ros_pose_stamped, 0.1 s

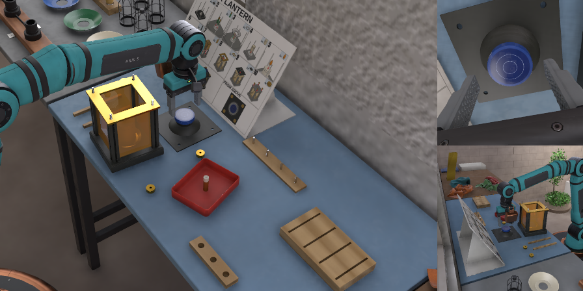R 739 -224 899, 0 0 -100, -92 40 0, 75. Base. Camera -427 -956 2105, 63 33 -70, 50 -86 4
pose: {position: {x: 0.7392, y: -0.2242, z: 0.8992}, orientation: {x: 0.547, y: -0.837, z: 0.000, w: 0.001}}
gripper: {position: 0.0748}
base: {forward: 0.0000, left: 0.0000, turn_left: 0.000}

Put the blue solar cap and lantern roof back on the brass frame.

pose: {position: {x: 0.7401, y: -0.2247, z: 0.8971}, orientation: {x: 0.550, y: -0.835, z: 0.001, w: 0.000}}
base: {forward: 0.0000, left: -0.0001, turn_left: 0.000}
